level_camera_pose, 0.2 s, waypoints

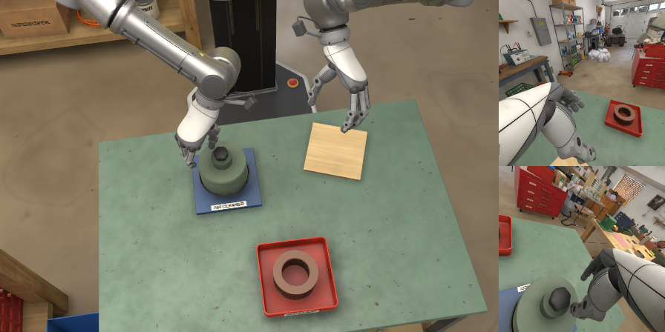R -150 1075 594, 0 100 0, -67 0 -75, 30, tips 13 19 134, 16 84 135, 7 47 80, -11 43 71. L 135 934 611, -31 88 -36, -76 0 65, 79, tips 11 -3 134, 25 -99 136, 6 -99 136, -11 -99 131. Base. Camera 1236, -3 89 46, 100 4 0
R462769398500600500433500425030t500500500i500500500m500500500r500500500 L534733403469588464424500565079t500500500i500500500m500500500r500500500 B500500500

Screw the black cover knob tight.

R469769401499600501434500425031t499499500m500500499 L534733403469588465425500566079
